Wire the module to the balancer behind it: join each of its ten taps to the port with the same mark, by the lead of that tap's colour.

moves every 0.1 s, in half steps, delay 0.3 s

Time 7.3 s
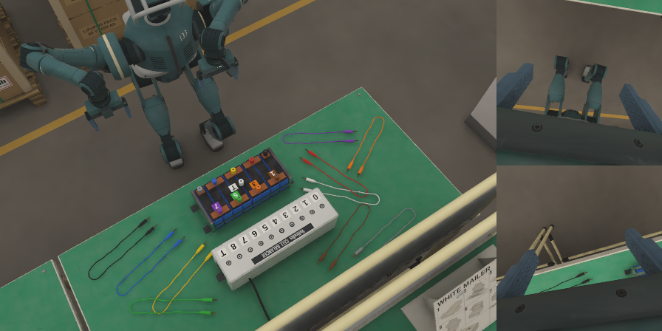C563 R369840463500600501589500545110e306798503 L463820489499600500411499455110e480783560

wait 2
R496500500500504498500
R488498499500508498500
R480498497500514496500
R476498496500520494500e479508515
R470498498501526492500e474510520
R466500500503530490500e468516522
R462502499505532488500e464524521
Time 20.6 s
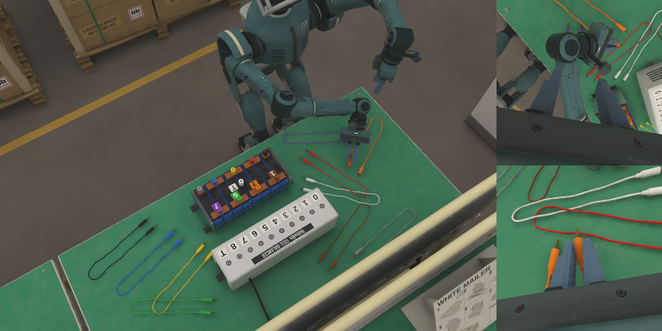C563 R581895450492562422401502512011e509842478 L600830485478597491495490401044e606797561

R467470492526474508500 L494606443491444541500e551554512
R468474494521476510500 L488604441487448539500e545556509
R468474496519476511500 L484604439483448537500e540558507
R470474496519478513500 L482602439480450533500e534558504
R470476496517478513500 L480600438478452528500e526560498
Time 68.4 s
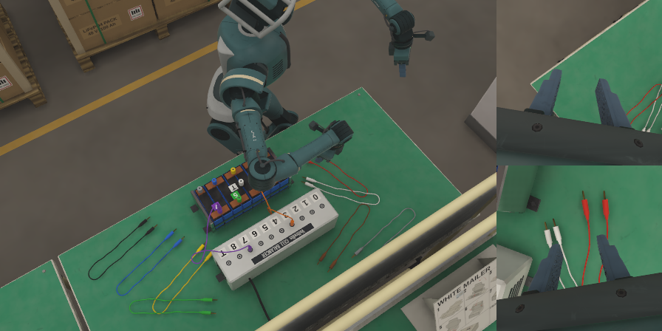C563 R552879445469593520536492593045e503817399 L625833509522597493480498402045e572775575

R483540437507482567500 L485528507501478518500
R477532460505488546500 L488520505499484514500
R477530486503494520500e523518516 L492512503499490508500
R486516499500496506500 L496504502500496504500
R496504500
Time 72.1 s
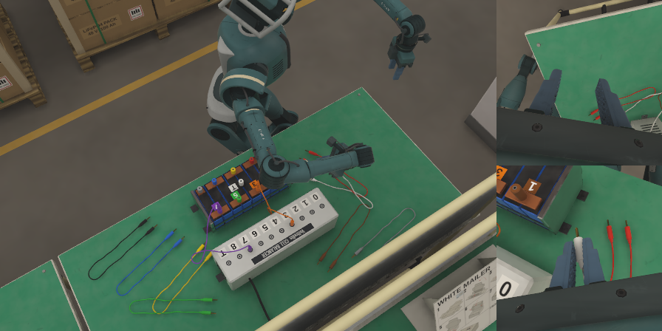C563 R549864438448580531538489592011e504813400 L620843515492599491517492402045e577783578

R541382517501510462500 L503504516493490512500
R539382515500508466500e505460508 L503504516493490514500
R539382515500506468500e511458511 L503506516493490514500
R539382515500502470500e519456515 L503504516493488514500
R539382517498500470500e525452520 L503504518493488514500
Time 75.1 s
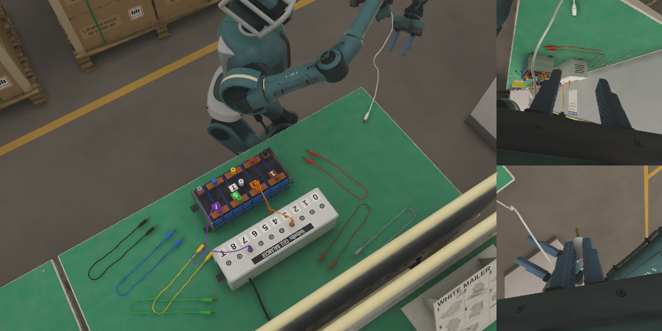C563 R604822566516589543467463587011e556790480 L629849545465558426583483447045e580807616

R492554503500498504500 L502502504498496504500
R498526502
hold
hold
hold
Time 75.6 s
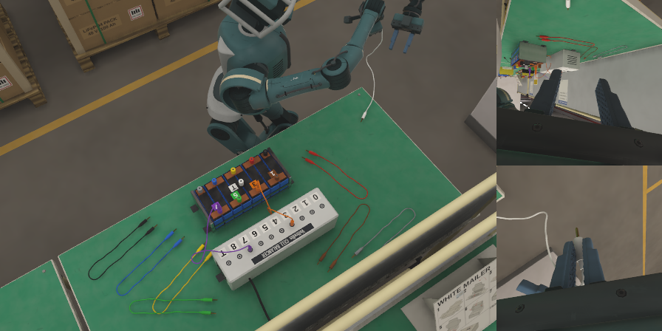C563 R601844570510589544465462585011e560799479 L630849547466552422587485453045e580809618

hold
hold
R485506485494516506500 L483508479506502498500
R466512471489532509500 L467520456512502497500e498476496
R451514458487546513500 L454534437518500495500
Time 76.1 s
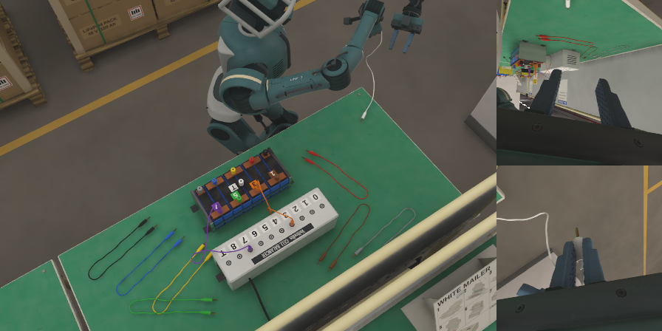C563 R601844570510589544465462586011e560799479 L630849547466552422587485453045e580809618

R441518452487556517500 L449548428520498495500
R441520452491560517500 L451564428516496497500
R443520454495558518500e480458470 L455574433512494499500
R449518458499556516500 L458580437508492501500
R458516465503556514500 L460584441504490500500e514520471
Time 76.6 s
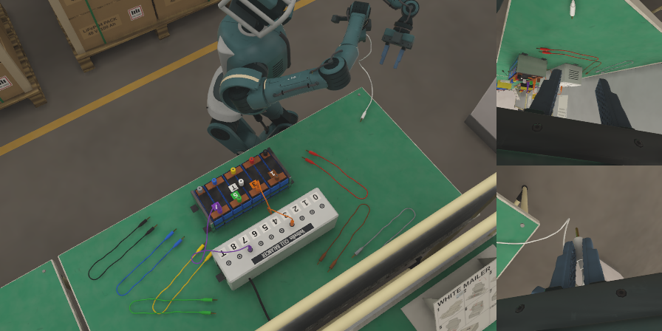C563 R588849559515595529510470595011e556789472 L618860530469564430587489451045e580804615

R474518470503554512500 L464588445500488502500e514532473
R490518475503556510500 L467588452496490506500e514550475
R514514479499562510500 L480582472491504515500
R530508480495562512500 L495570490486516521500
R527504486495546510500 L497556492489514515500
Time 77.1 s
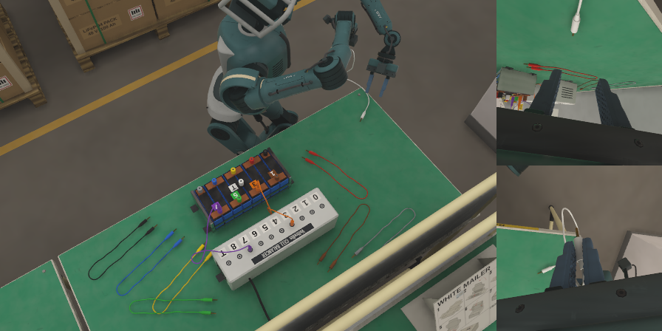C563 R579854549516596522560473576011e552781467 L608884514473566430591493459045e584813607

R515500489498528506500 L493540487495506508500
R505500492500512502500 L493518489
R502500498 L498506496500500500500
L500500500
hold
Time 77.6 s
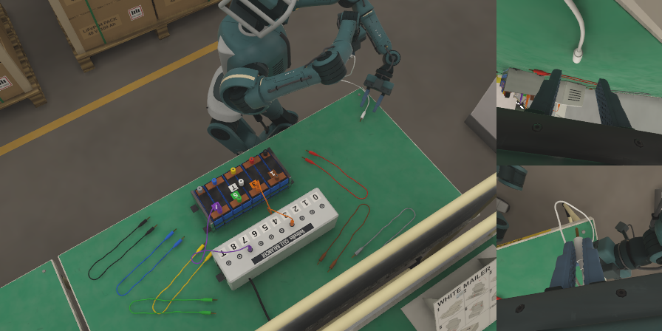C563 R584855546515598513585480549011e551780470 L606897511460557428587500451045e586829600

L500502500500500498490
L492514495500496498500
L485528491500494500486
L487532491502494500500
L492526493
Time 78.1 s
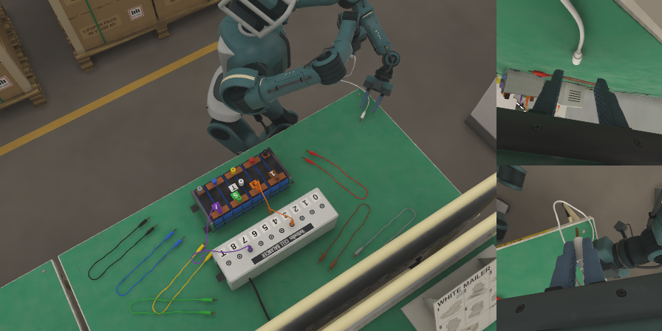C563 R584855546515598513584480550011e551780470 L605898511461557428588499452035e586829600

L494518498500498500500
L498512500
hold
hold
L502502500500500500474
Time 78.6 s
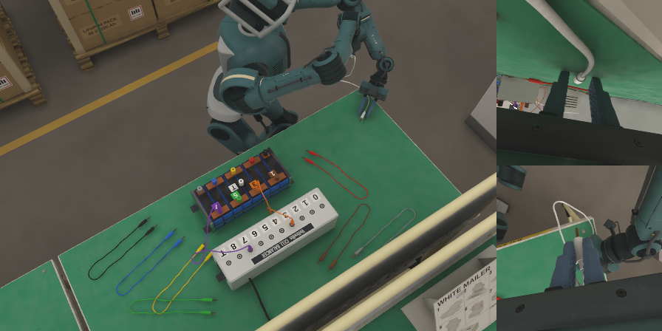C563 R584855546515598513584480550011e551780470 L603904509463557427589500455027e585833600

hold
hold
hold
hold
hold
hold
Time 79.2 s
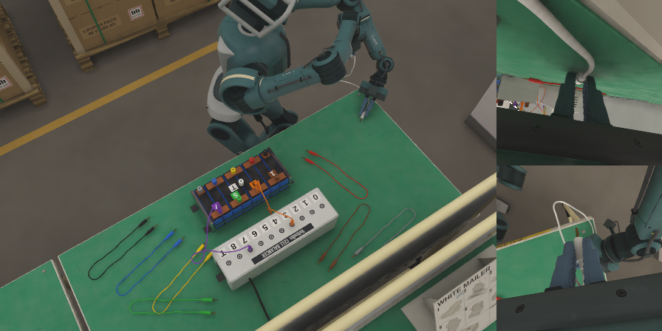C563 R584855546515598513584480550011e551780470 L603904509463557427589500455011e585833600

hold
R518480479504514502500 L498488500502502498500
R537458457510526505500 L494472498502504498500e504470500
R553442438514536507500 L486462495502510498500e506466494
R561436428514544507500e482488449 L476460494504516498500e505466490
R566434423514548507500e479488452 L468464494504524498500e505468482
R564436418514548505500e483492457 L461468491506530496500
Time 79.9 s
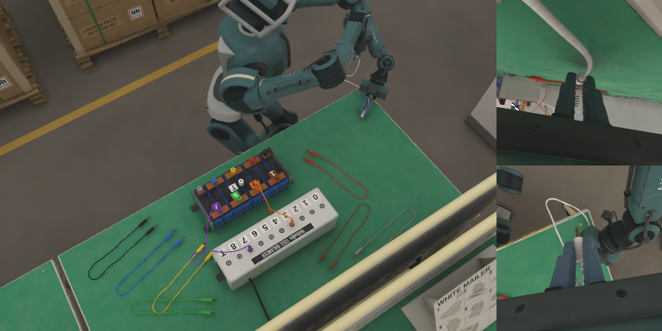C563 R591847538515598517592480533011e550779462 L602899509461559429587499451011e586828600

R562444412512548505500e485494461 L455472489506536494500
R561448408510548507500e486496469 L451474490506540494500
R559452404510552507500e488498473 L446474492509544493500
R557458400508556507500e490500477 L444470492509546489500
R554468394507558509500e493500483 L443462490507548486500
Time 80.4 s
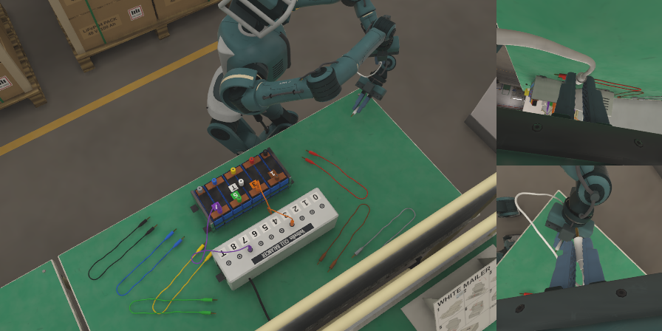C563 R609831515517596521598485487011e545777451 L591891506445564446569499428011e587819592

R548476391507560511500 L442458492507550486500
R542484389505564510500 L444454492505550482500
R536492384505568512500 L445450490503552480500
R527498382509572513500 L445446486502556478500
R519504381511576515500 L447446484500558476500
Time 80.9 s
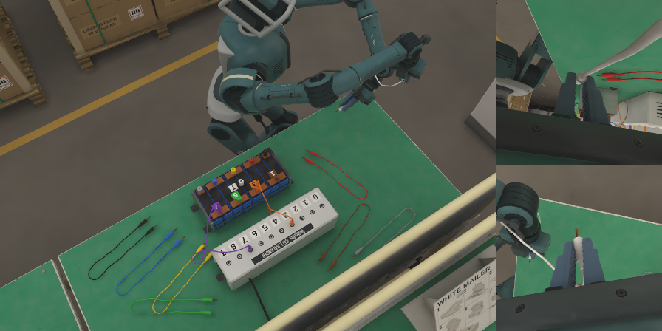C563 R623823486519597517576496435011e544778446 L575880504437575479530498405011e586807579

R508510384513578515500 L447448480496558474500e470440446
R499514396513578513500 L453452481494556473500e466440449
R492516415511566509500 L463462481494546477500e469454460
R492512439508548507500 L473472484495534484500
R498506466504526502500 L485486491496518494500
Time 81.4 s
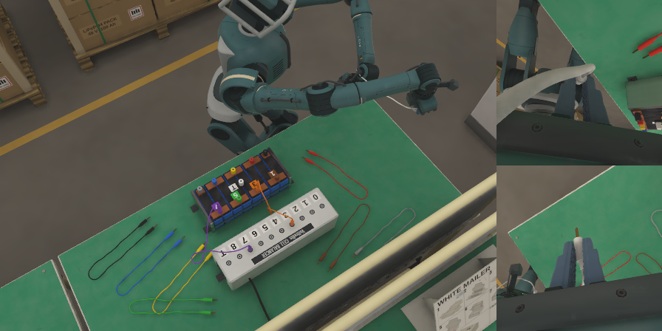C563 R627824454517598514514512402011e544782440 L561866499454588508476496403011e579792565

hold
hold
hold
B500500499
B501500494
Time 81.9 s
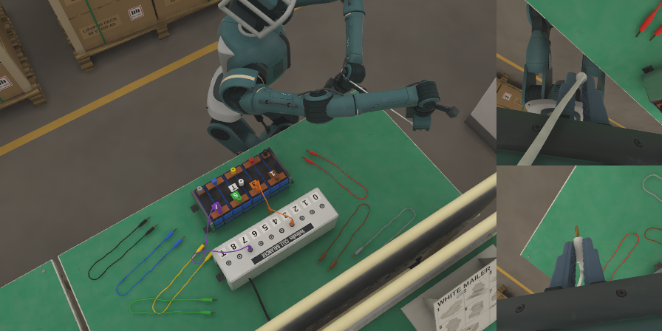C563 R626826447516597515490517402011e542783437 L557862497464592513461497408011e575787561

B503500485
B506501473
B509501462
B511501452
B512501444
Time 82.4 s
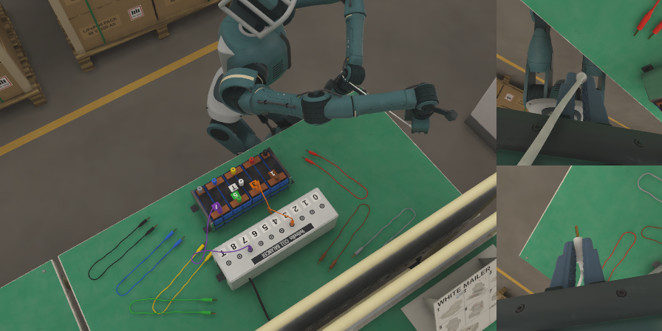C563 R623826441517598514485517402010e539783434 L557862494464592514457497410011e578787557

B513501436
B515501430
B516501426
B517501423
B517501422
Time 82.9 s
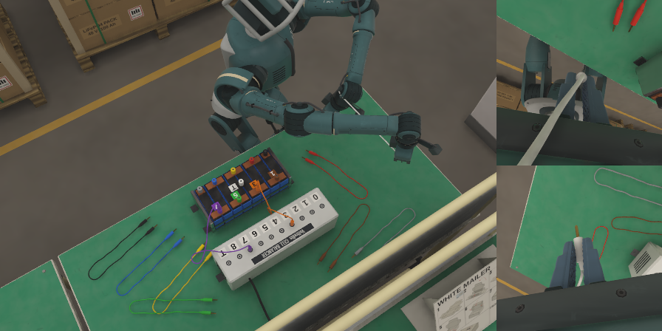C563 R606826411520597510464517408011e522783423 L553862478468592522438497422011e588787534

B516502423
L498502502500500504500 B515502426
B515501430
B514501436
B512501443
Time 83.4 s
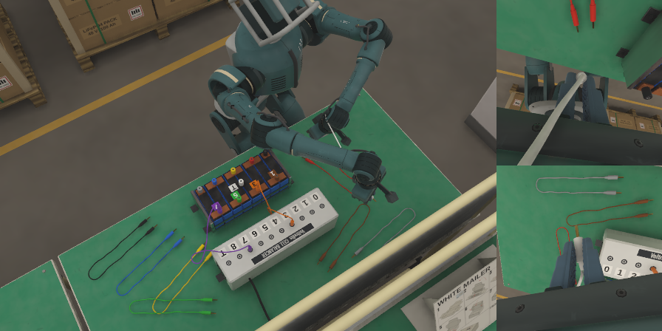C563 R574826379522597504439517423011e498783415 L543862458476592530418497443011e593787503

B511501451
B509501460
B506501471
B504500482
hold
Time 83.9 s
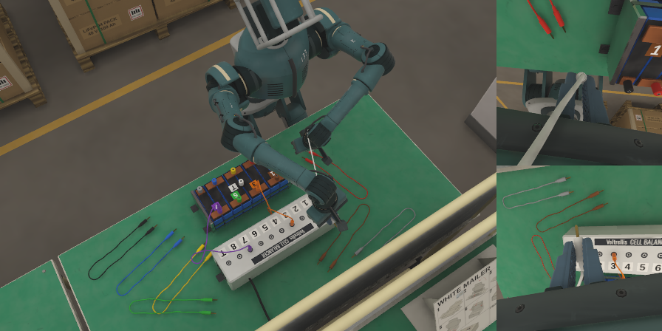C563 R547826363522597499424517437011e480783414 L533862447483592534408497462011e590787480

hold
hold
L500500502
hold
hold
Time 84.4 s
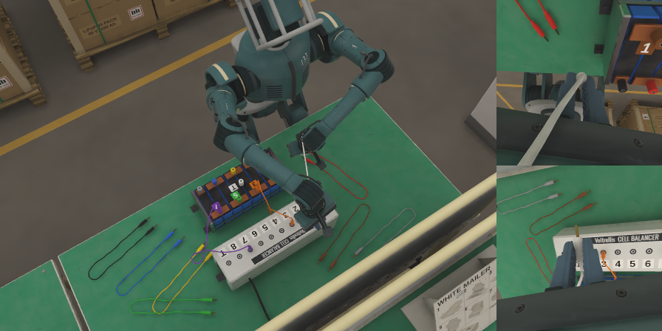C563 R543826361522598499422517439011e477783414 L531862445484592535407497464011e590787477

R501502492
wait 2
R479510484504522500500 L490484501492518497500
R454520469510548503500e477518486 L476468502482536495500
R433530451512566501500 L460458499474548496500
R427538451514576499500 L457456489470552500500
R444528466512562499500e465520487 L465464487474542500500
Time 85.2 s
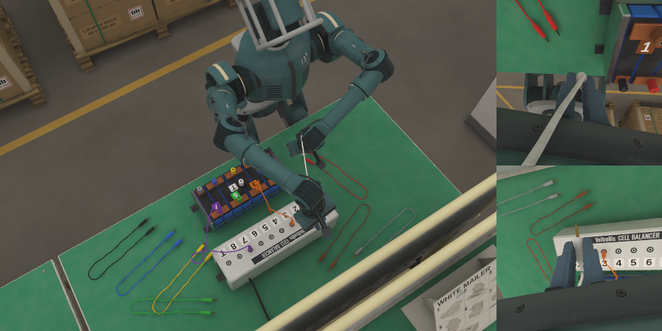C563 R540827361521598501416519450010e475785413 L530860445490595531404498473011e586783477

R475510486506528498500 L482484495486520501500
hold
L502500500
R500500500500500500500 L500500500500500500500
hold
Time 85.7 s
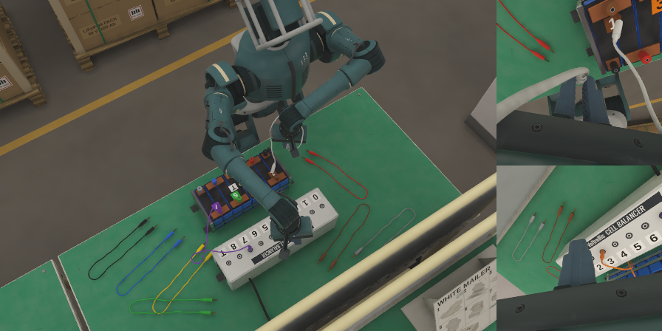C563 R526833351522598499402521496000e468789410 L521851444498599514400497507011e581779479

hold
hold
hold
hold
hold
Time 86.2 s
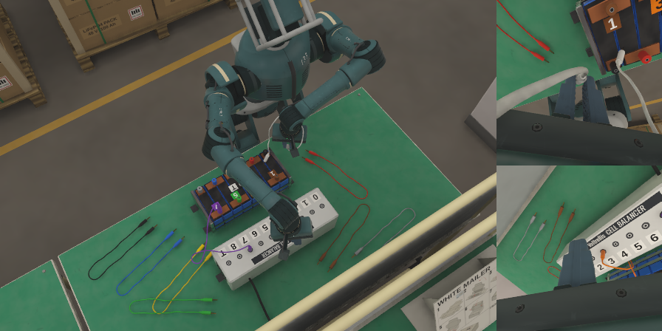C563 R526833351521598499402521496000e468789410 L521851444498599514400497508011e581779479

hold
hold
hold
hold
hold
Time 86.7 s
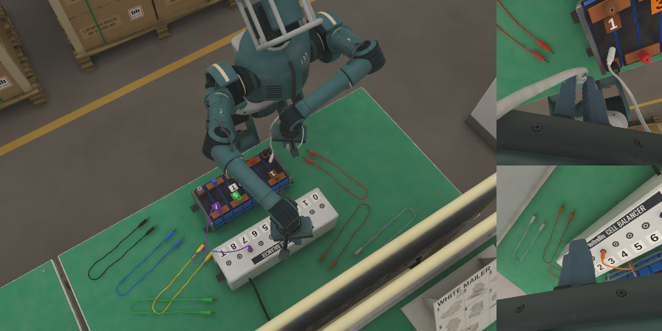C563 R526833351521598499402521496000e468789410 L521851444498599514400497507011e581779479

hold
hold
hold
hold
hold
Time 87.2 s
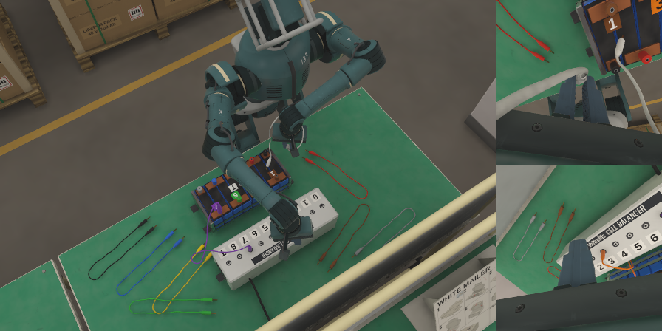C563 R526833351521598499402521496000e468789410 L521851444498599514400497507011e581779479

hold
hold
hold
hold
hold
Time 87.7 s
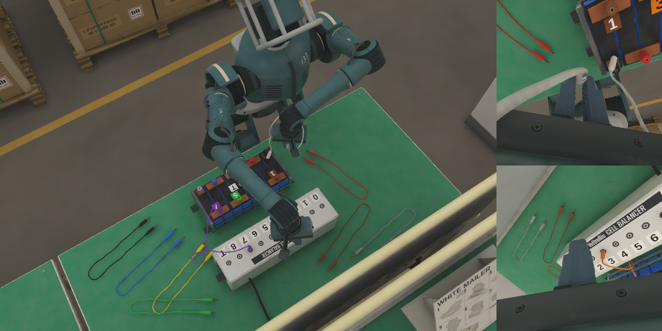C563 R526833351521598499402521496000e468789410 L521851444498599514400497507011e581779479

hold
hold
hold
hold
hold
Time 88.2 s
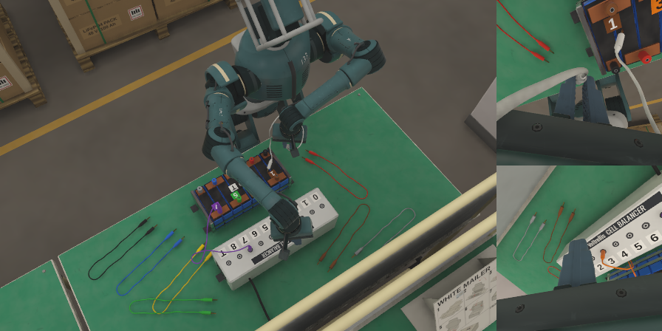C563 R526833351521598499402521496000e468789410 L521851444498599514400497507011e581779479

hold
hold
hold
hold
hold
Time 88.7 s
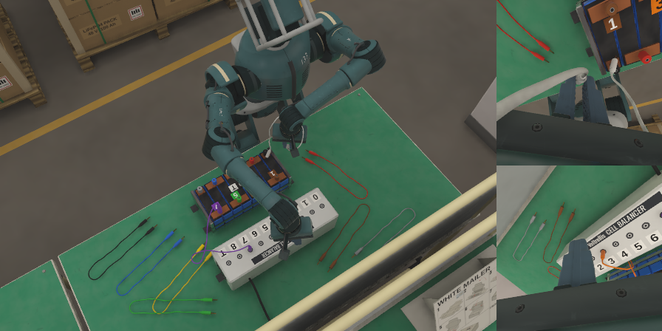C563 R526833351521598499402521496000e468789410 L521851444498599514400497507011e581779479

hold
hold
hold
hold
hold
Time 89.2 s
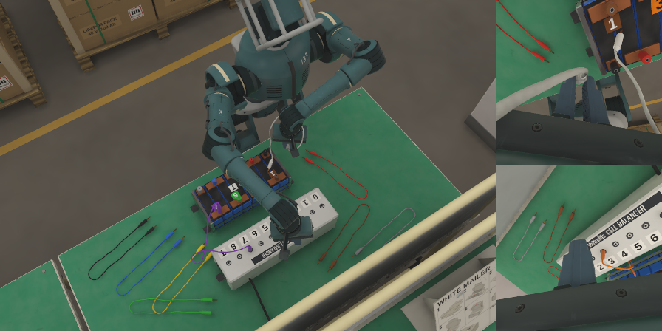C563 R526833351521598499402521496000e468789410 L521851444498599514400497507011e581779479

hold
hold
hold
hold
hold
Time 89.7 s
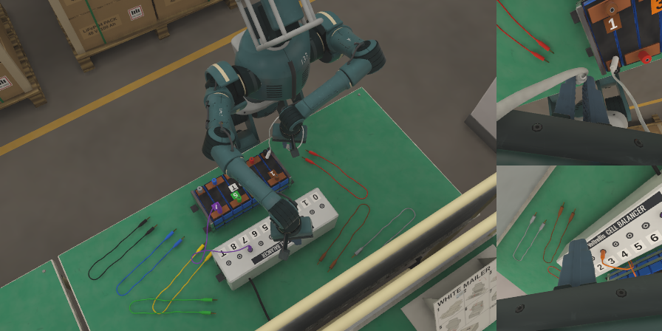C563 R526833351521598499402521496000e468789410 L521851444498599514400497507011e581779479

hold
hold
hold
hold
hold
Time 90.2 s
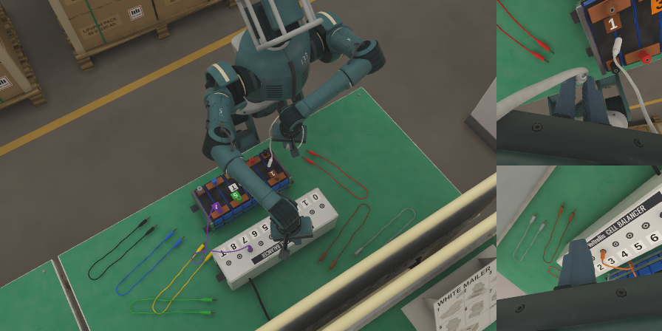C563 R526833351521598499402521496000e468789410 L521851444498599514400497507011e581779479

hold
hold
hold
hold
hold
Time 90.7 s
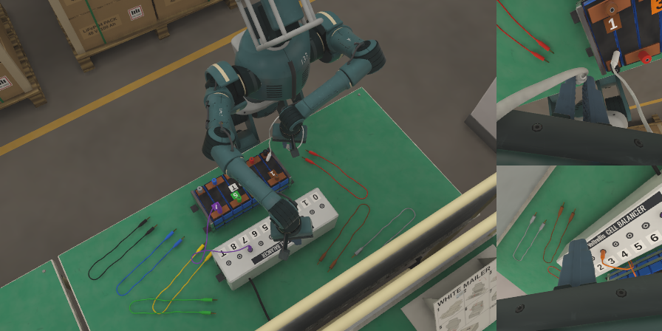C563 R526833351521598499402521496000e468789410 L521851444498599514400497507011e581779479

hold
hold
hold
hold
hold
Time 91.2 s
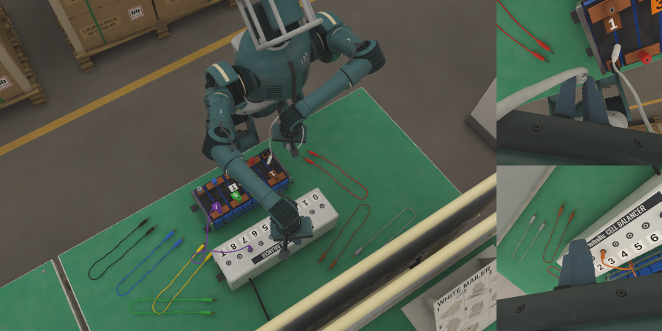C563 R526833351521598499402521496000e468789410 L521851444498599514400497507011e581779479

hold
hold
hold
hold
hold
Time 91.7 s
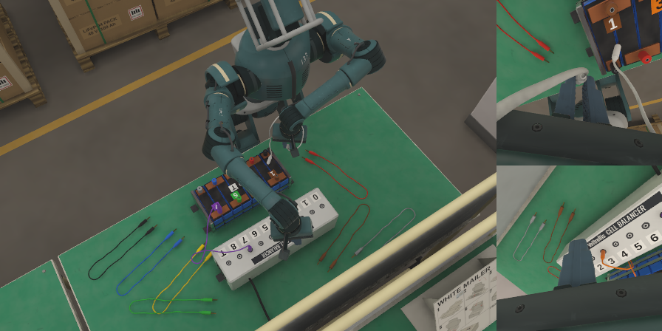C563 R526833351521598499402521496000e468789410 L521851444498599514400497507011e581779479

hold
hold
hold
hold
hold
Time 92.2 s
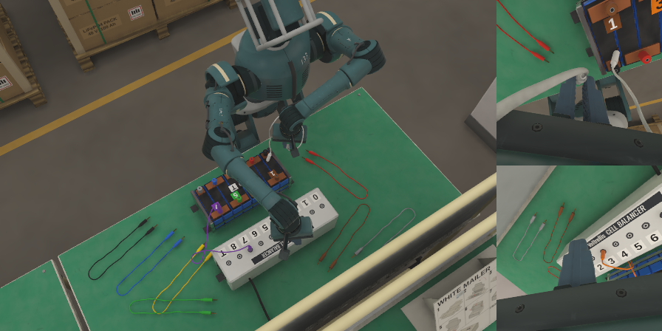C563 R526833351521598499402521496000e468789410 L521851444498599514400497507011e581779479

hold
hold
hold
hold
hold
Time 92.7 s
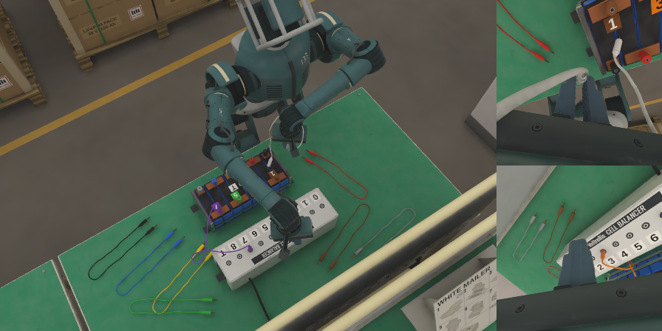C563 R526833351521598499402521496000e468789410 L521851444498599514400497507011e581779479

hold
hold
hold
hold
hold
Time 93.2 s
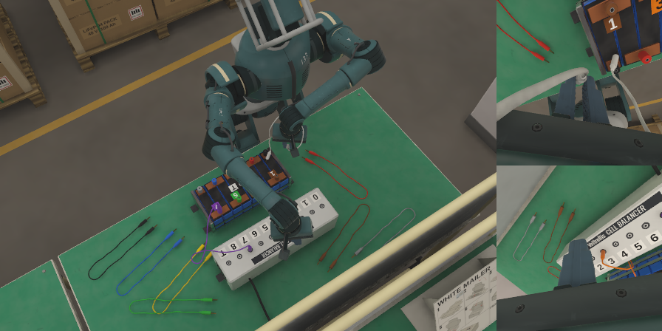C563 R526833351521598499402521496000e468789410 L521851444498599514400497507011e581779479

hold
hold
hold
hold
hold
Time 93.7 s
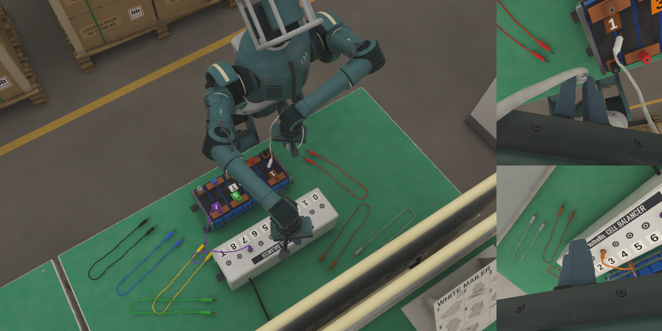C563 R526833351521598499402521496000e468789410 L521851444498599514400497507011e581779479

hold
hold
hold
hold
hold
